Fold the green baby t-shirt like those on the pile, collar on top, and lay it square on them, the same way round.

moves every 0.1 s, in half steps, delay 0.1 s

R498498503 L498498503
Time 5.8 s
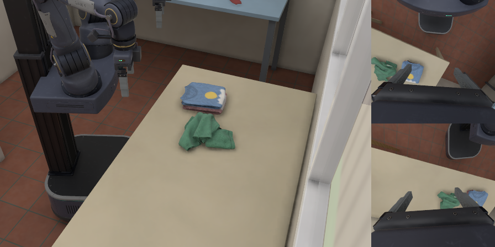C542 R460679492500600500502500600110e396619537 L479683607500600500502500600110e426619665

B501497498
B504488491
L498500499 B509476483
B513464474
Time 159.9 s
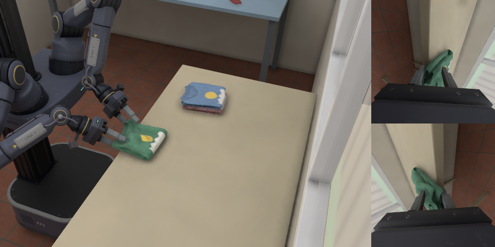C542 R448751502586551495451585521041e335747466 L457751527570552451549415479044e432650586

R499498502500500500490
R499496502500500500490
hold
R500498503500500500503
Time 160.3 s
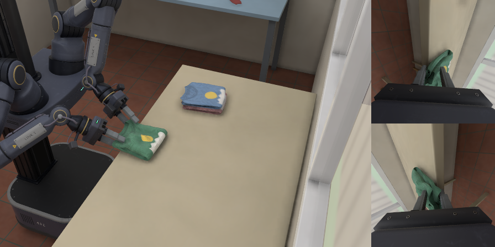C542 R448751502586551495451585521032e335747466 L457750527570552451549415479035e432650586

hold
hold
hold
hold
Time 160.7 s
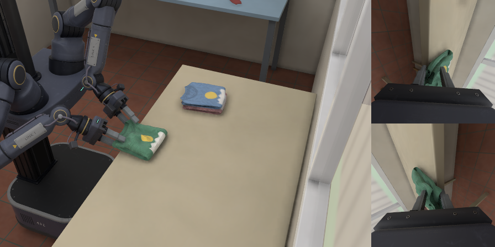C542 R448751502586551495451585521035e335747466 L457751527570552451549415479035e432650586

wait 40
R498498503500500500490 L499498502500500500490
R498500503500500500490 L499500502500500500490
R499502502500500500490 L499502502498500499490
R499502502 L498504503
R496504502 L497504505500500500490
R494506505500500500490 L495504504500500500490
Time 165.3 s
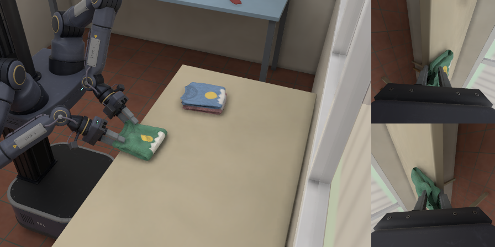C542 R448751502586551495451585521025e335747466 L457751527570552451548415479025e433651585

R494506505500500500490 L493506503500500500490
R497504505500500500490 L495504504500500500492
R498500503498500499490 L498502503500500500495
R499498502498500499492
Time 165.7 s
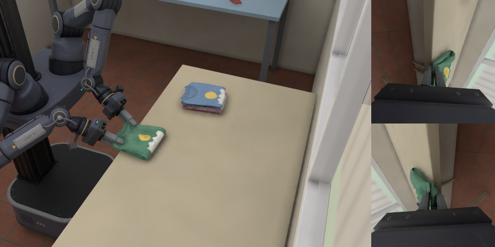C542 R447753502586551495451585521015e333748467 L456752527570552451548415479008e433651585

R499498502500500500492
R499500502500500500492
R499500502500500500495
R499500502499500502495
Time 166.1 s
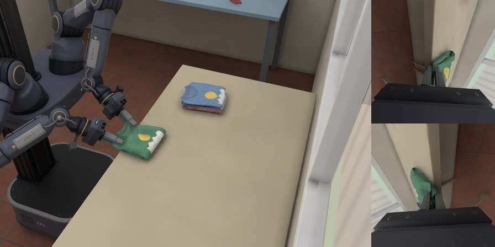C542 R447752502586550495452585521010e333748467 L456752527570552451548415479008e433651584

R499500502500500503495
hold
hold
hold
